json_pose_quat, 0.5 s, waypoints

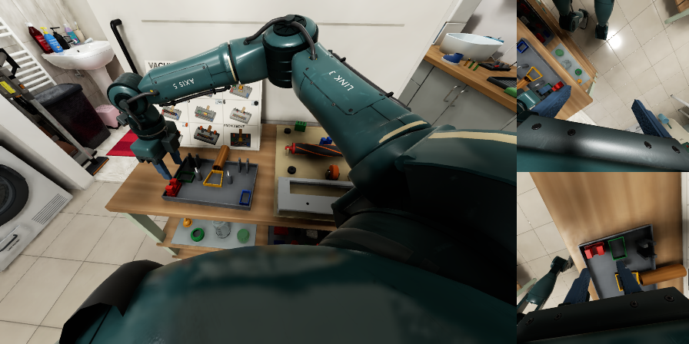R 504 -31 943, 1 0 -100, 70 -71 1, 48. L 364 204 1162, 0 0 -100, 0 100 0, 110. Base. Head -34 49. Camera 94 -44 1300, 55 -37 -75, -57 -82 0
{"right": {"position": [0.504, -0.031, 0.943], "rotation": [0.001, 0.925, 0.381, 0.007], "gripper": 0.048}, "left": {"position": [0.364, 0.204, 1.162], "rotation": [0.000, 0.000, -1.000, 0.001], "gripper": 0.110}, "base": [0.000, 0.000, 0.000], "head": [-0.601, 0.847]}

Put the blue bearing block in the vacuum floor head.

{"right": {"position": [0.463, -0.223, 0.949], "rotation": [0.000, 0.983, 0.184, 0.006], "gripper": 0.051}, "left": {"position": [0.364, 0.203, 1.162]}, "head": [-0.600, 0.847]}
